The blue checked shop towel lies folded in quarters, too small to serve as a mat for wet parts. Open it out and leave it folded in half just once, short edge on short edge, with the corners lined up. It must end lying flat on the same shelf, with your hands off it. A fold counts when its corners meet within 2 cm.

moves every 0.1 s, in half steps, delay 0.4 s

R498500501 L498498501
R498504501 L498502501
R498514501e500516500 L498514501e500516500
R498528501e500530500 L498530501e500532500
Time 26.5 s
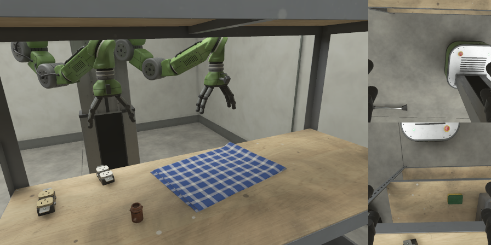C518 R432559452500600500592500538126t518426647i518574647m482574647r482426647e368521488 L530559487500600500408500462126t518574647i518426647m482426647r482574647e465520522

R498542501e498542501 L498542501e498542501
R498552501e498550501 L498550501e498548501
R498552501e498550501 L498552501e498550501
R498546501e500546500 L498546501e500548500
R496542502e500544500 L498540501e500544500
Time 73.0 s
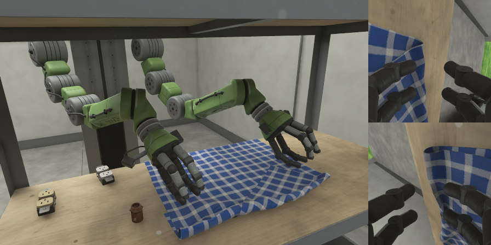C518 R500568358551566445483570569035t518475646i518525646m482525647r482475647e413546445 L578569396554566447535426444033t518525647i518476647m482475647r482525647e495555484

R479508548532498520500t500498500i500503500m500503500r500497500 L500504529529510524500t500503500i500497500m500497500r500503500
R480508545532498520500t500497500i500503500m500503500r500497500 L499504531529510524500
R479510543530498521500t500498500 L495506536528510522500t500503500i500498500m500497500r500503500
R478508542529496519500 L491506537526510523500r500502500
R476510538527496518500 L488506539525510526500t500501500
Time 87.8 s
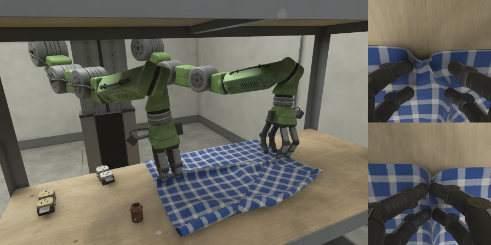C518 R488580390510599504462500593000t519492646i518506647m482510648r482494649e423523439 L572583426491599487539492408033t519526645i518477645m482477646r482524645e516529481

L495498504508500503500t500504502i500492503m500492503r500508503
L496498502511502504500i500493502
L496500500509502505500m500493502
L494500501506500504500i500495501
L495500503i500496501
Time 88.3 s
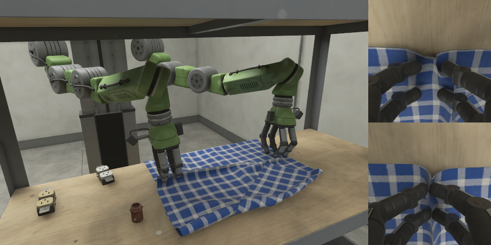C518 R488580390510599504462500593000t519492646i518506647m482510648r482494649e423523439 L572583427490599490539494408021t519520645i518483645m482484645r482517645e516528481

Li500496501
hold
Lt500501500
Li500497501
hold
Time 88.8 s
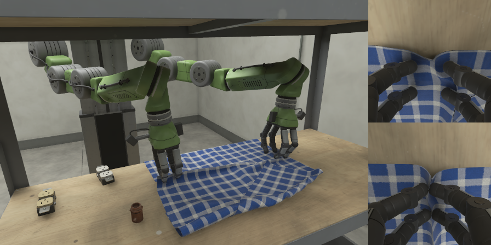C518 R488580390510599504462500593000t519492646i518506647m482510648r482494649e423523439 L572583427488599495538500408030t519523646i518477646m482477647r482523647e518523479

hold
hold
hold
L495502503t499501501
L495504503
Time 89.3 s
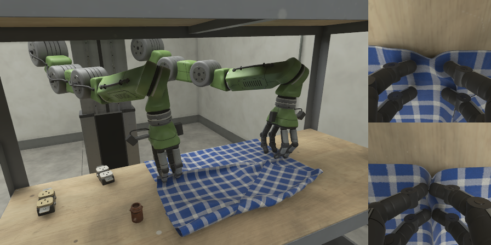C518 R488580390510599504462500593000t519492646i518506647m482510648r482494649e423523439 L572583427488599495538500408030t519523646i518477646m482477647r482523647e518523479

hold
Lt500496500i500503501m500505500r500496500
Lt501495500i500504500r500495500
L493506503t501494500i500505500m500505500r500495500
Lt500495500i500505500m500505500r500495500
Lt500495500i500505500m500505500r500495500
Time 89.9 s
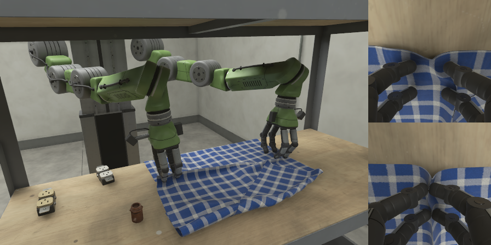C518 R487580390510599504462500593000t519492646i518506647m482510648r482494649e423523439 L572583427488599495538500408028t518521647i518478647m482479647r482521647e518523479

Lt500495500i500504500m500505500r500495500
Lt500495500i500504500m500506500r500495500
Lt500496500i500504500m500506500r500495500
Lt500496500i500504500m500506500r500495500
Lt500496500i500504500m500506500r500495500
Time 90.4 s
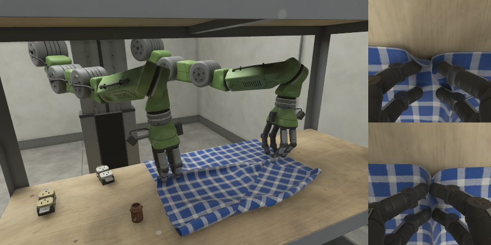C518 R487580390510599504462500593000t519492646i518506647m482510648r482494649e423523439 L571583427488599495538500408014t518514646i518484646m482486647r482514647e518523479

Lt500496500i500504500m500506500r500495500
Lt500495500i500505500m500506500r500495500
Lt500501500m500506499r500494499
Lt500501500i500505500r500493499
L495506504i500503500r500493499
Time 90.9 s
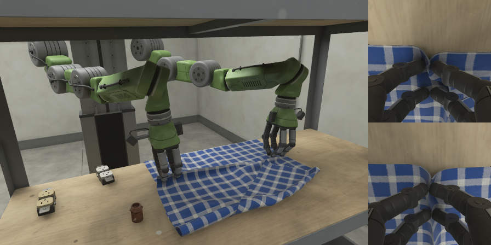C518 R487580390510599504462500593000t519492646i518506647m482510648r482494649e423523439 L571583427488599494538499408006t518508647i518487647m482494647r482508647e518523479

Lt500488495i500515493m500519490r500482491
Lt500476487i500531481m500535476r500466477
Lt500467477i500542467m500547459r500455460
hold
Lt501469478r500456462
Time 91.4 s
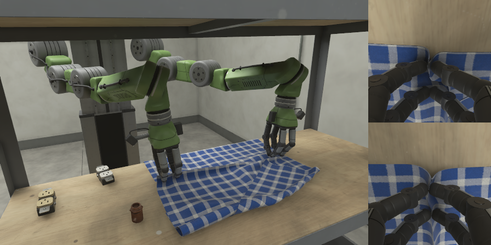C518 R487580390510599504462500593000t519492646i518506647m482510648r482494649e423523439 L571583427488599495538500408001t518508646i518491646m482495648r482506648e518523479

hold
hold
hold
hold
hold
